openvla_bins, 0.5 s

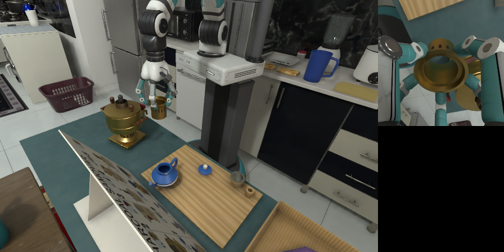R -114 -95 733, -3 82 57, -91 -26 33, 68, tips 0 -41 146, 39 -13 146, 25 34 146, -25 34 146, -40 -13 146. Base. Camera 1341, 3 -82 -57

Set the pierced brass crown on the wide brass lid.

58 70 117 128 121 124 85 128 128 128 128 128 128 128 128 128 128 128 128 128 129 128 128 128 128
